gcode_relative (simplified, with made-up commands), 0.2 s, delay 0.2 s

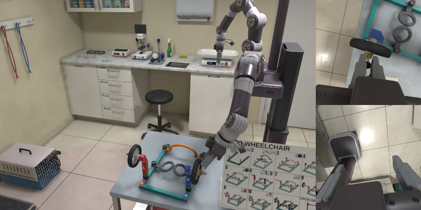R 278 -386 335, 0 0 -100, 0 -100 0, 94. L 219 739 222, 46 2 -89, 4 -100 0, 13. Base. Camera 138 1583 898, 28 -85 -44, -95 -30 -2

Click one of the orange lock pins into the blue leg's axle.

T2 G91 G1 X1.1 Y-0.2 Z-4.7 A0.0 B0.5 C0.0 S0.0
